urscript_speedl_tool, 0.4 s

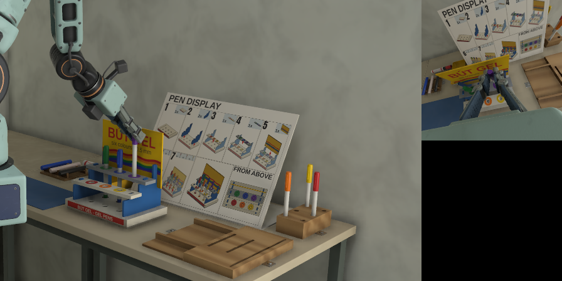R -166 376 1636, 46 68 57, 78 0 -63, 11. Base. Camera 567, 1 23 97, 100 -5 0

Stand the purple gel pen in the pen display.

speedl(in_tool([-0.077, 0.001, 0.070, 0.00, 0.00, 0.00]), a=5)
rq_move(255)
set_base([0.000, 0.000, 0.000])
